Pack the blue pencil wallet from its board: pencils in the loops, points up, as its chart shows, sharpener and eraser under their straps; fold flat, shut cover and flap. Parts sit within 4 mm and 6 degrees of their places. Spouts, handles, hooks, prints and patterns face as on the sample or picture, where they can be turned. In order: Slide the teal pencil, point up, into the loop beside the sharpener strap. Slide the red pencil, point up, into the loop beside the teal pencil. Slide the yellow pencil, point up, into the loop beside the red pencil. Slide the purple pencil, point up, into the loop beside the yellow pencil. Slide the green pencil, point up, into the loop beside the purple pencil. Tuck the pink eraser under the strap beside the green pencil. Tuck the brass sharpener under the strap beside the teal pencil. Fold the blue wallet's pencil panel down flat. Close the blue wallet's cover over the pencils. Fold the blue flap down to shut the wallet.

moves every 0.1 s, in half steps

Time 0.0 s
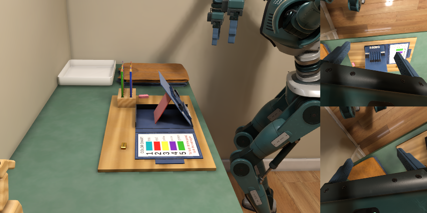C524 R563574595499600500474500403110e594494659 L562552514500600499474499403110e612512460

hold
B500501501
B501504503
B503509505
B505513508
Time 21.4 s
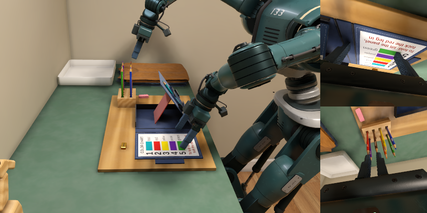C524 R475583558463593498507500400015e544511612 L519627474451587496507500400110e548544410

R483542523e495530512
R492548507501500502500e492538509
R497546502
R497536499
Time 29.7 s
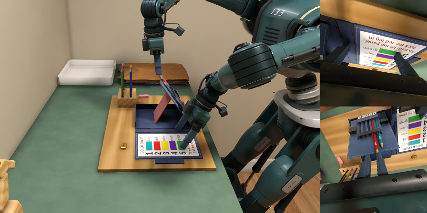C524 R501585512508600500506500400015e531514577 L519627474451587496507500400110e548544410

R508524502499500535500e517462518
R508524502500500532500
R508524502499500526500
R506522503500500516500
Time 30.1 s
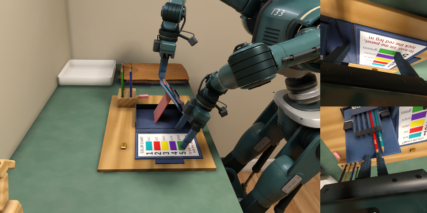C524 R503587512484599498506499400015e534507580 L519627474451587496507500400110e548544410

R504518502500502509500
R501514502
R501514502502500499500
hold
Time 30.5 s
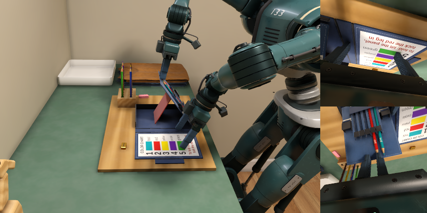C524 R503588512479598498506499400015e535505580 L519627474451587496507500400110e548544410

hold
R504506502
R505496504
R498484513502500499500
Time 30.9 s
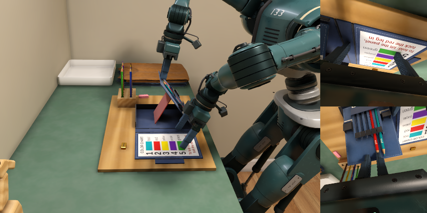C524 R504588513480598498506500400015e535505580 L519627474451587496507500400110e548544410

R486472524500500504500
R463478544499500507500
R442486563500500509500
R430494575500500512500e512502553
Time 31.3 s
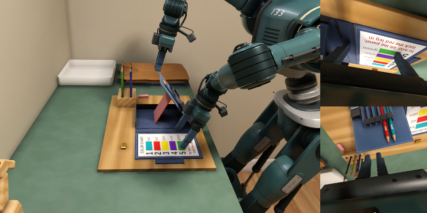C524 R497583522475597499506500400015e537504588 L519627474451587496507500400110e548544410

R425496579500500512500e513504550
R422498581501500513500
R425502579501500513500
R436512566500500512500
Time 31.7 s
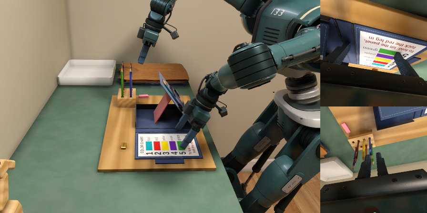C524 R483582538467594498506500400015e539506599 L519627474451587496507500400110e548544410

R451524551499500507500
R468538529500500504500e494530517
R485548513e488540511
R495548503
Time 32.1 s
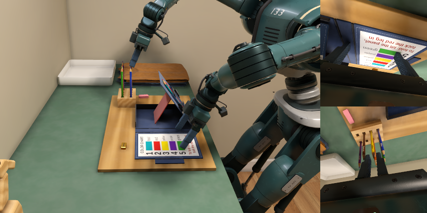C524 R474590547462593498507500400015e538513604 L519627474451587496507500400110e548544410

R497540499
R499528498
R500518500
hold
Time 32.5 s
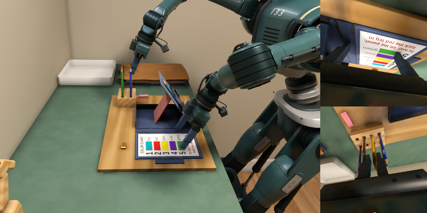C524 R474596548462592498506501400015e537516603 L519627474451587496507500400110e548544410

hold
hold
R497500499500500500485
hold
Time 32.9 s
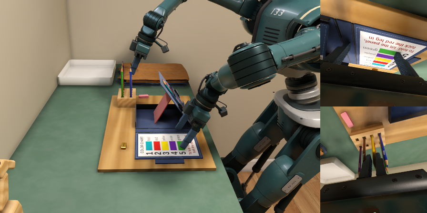C524 R474596548462592498506501400008e537517603 L519627474451587496507500400110e548544410

hold
R499502498
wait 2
R500498500
R500490500
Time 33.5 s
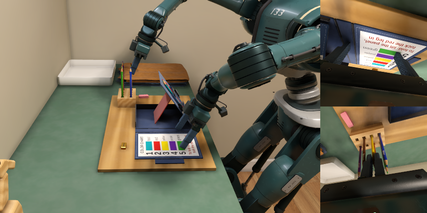C524 R474596547462592498507501400007e537516603 L519627474451587496507500400110e548544410

R497476499
R499462498
R503450501501500497500
R510442501500500491500
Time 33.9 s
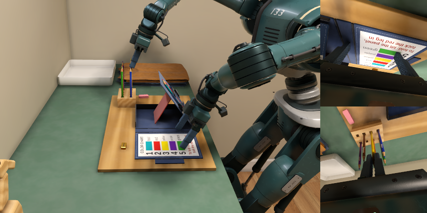C524 R474588547462593498507501400007e539513604 L519627474451587496507500400110e548544410

R521440497501500481500
R534446492501500474500
R547452482501500469500
R561456474502500467500
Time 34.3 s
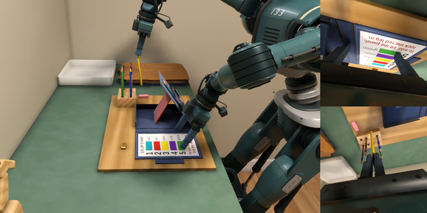C524 R482576546479598498506500400007e540509604 L519627474451587496507500400110e548544410

R569458468504500466500e499476473
R569462463503498464500e497478467
R558468453502498467500
R540478441501500474500
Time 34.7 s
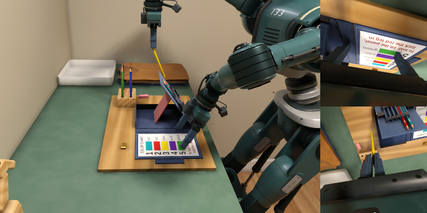C524 R495568539501600500507500400007e539505597 L519627474451587496507500400110e548544410

R518490426502500478500
R498502416500500484500
R486512418500500488500
R479516431500500491500
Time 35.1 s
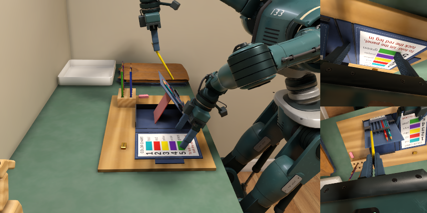C524 R498566521517599501507500400007e533508580 L519627474451587496507500400110e548544410

R479516447501500493500
R484512468
R491508484
R495504496
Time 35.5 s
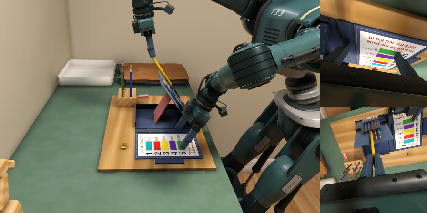C524 R495569513520598501507500400007e531512570 L519627474451587496507500400110e548544410

hold
R497502499
hold
hold
R498506501
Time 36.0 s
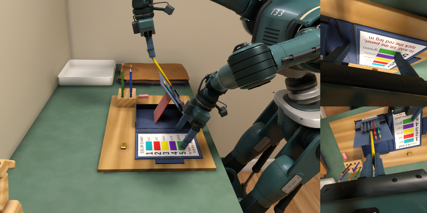C524 R494569513520598501507500400007e531512570 L519627474451587496507500400110e548544410

R497510502
R495516503500502500500e500498500
R497518502
R502518499
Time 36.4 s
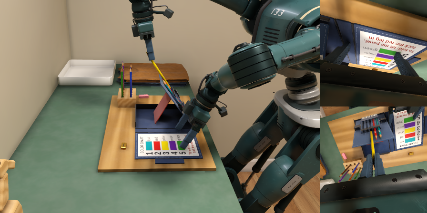C524 R494572513520598501506500400007e531512570 L518627474451587496507500400110e548544410

R504518500501500502500
R507518501
R510518501500500500500
R513522502
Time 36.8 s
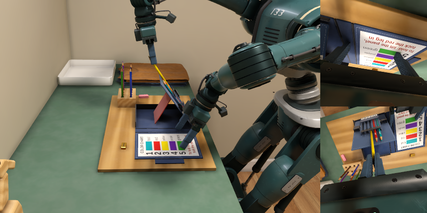C524 R496576513519598501506500400007e531513572 L518627474451587496507500400110e548544410

R517528502
R522534502
R522536502501500497500
R522536502
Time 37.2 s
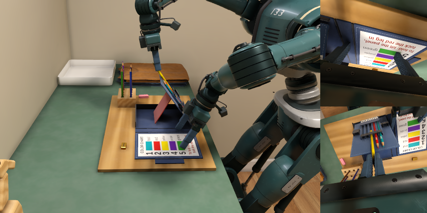C524 R500581513519598501506500400007e530514574 L518627474451587496507500400110e548544410

R522534502
R516526500
R510518501
hold
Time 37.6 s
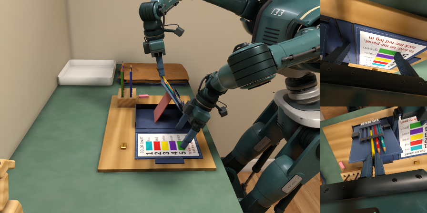C524 R503586514519598501506500400007e530516576 L518627474451587496507500400110e548544410

R503506501501500497500
hold
R500502500
R500502500502498499510
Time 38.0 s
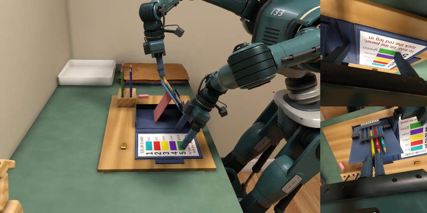C524 R504586514519598501506500400007e530516576 L518627474451587496507500400110e548544410

R500502500502498499508
R497500499
hold
R495498499
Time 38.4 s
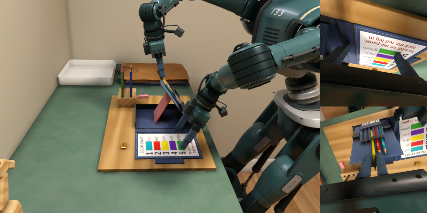C524 R504587514520598502506500400015e530516576 L518627474451587496507500400110e548544410

R487490498501502497500
R477480499500502496500
R469474499
R467472498501498497500
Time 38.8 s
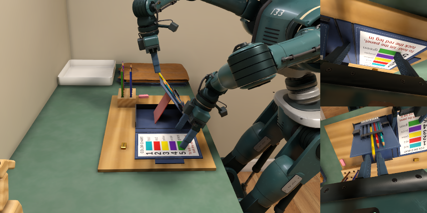C524 R499583514521598501505500400015e530516573 L518627474451587496507500400110e548544410

R475478500
R484488504499500498500
R492496509
R496504514
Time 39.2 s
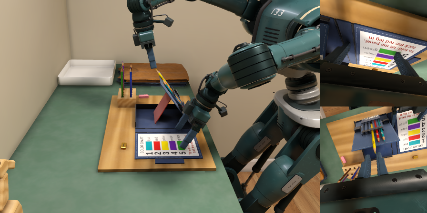C524 R496579515523597501506500400015e530517572 L518627474451587496507500400110e548544410

R506512510
R512520505
R514524501500500504500e503492514
R517530502501500511500
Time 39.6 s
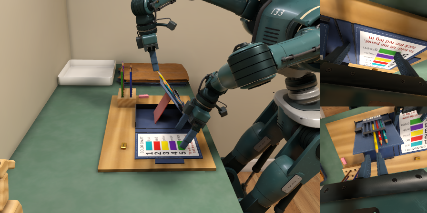C524 R498582516521598501506500400015e530516575 L518627474451587496507500400110e548544410

R515528503500500521500
R511526503499502531500
R508524502499502535500
R508524502499500535500
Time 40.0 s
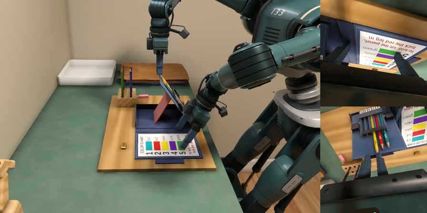C524 R501585516501600500505500400015e532510581 L518627474451587496507500400110e548544410

R510524501500500532500
R510524501499500526500
R508522502500500516500
R504518502502500508500
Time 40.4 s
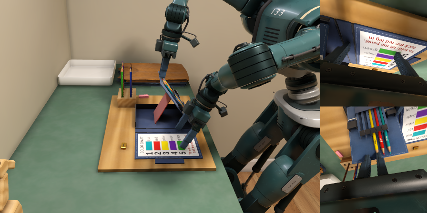C524 R503588516480598498506499400015e535505583 L518627474451587496507500400110e548544410

R501514502
R501514502
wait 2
R504508502
R505498504
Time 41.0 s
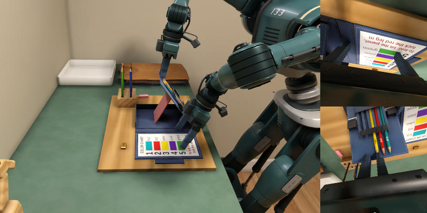C524 R504588517479598499506500400015e535504583 L518627474451587496507500400110e548544410

R500486509500500500500e508486507
R491474517
R473478534500500504500
R455486551501500506500
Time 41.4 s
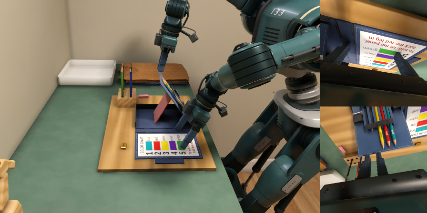C524 R502584521478597499506500400015e537502587 L518627474451587496507500400110e548544410

R440492564499500507500
R429496570499500510500
R429498573500500509500
R429498573500500509500e510512538
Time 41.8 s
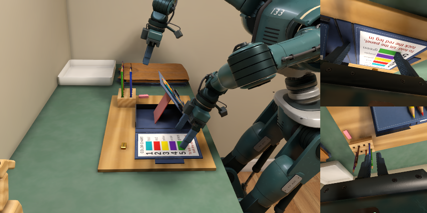C524 R488582536471596498506500400015e539505597 L518627474451587496507500400110e548544410

R428500571499500510500e510512534
R428500571500500512500
R431502569500500509500
R436504566500500509500e497538531
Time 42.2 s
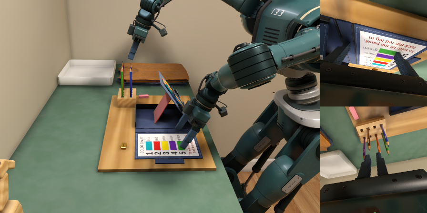C524 R473582551465594498506500400015e541509605 L518627474451587496507500400110e548544410

R449516552499502507500e497540527
R465532536500502504500
R479542516
R491546505501500502500
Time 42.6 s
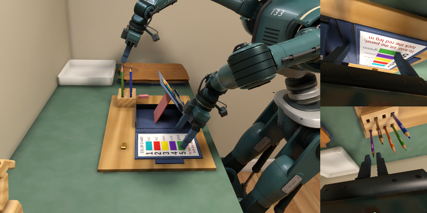C524 R465588560461592498506500400015e540516608 L518627474451587496507500400110e548544410

R496544500
R497536499
R499524498
R499512498
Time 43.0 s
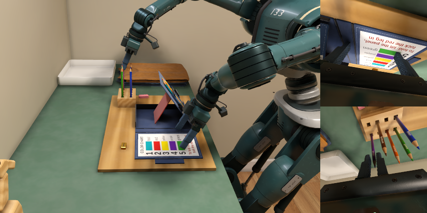C524 R464595560461592498506501400015e538519608 L518627474451587496507500400110e548544410

R499506498
hold
hold
hold
R500502500500500500485
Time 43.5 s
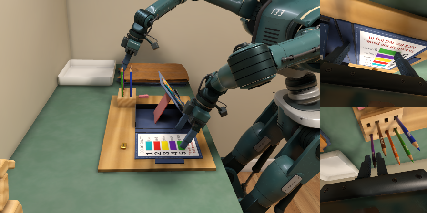C524 R464596560461592499506501400015e538520607 L518627474451587496507500400110e548544410

hold
R498500501
hold
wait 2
R497496499
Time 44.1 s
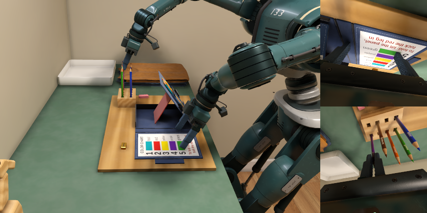C524 R464596560461592498506501400007e538519608 L518627474451587496507500400110e548544410

R499490498
R499476498
R500460500
R509448500500500496500
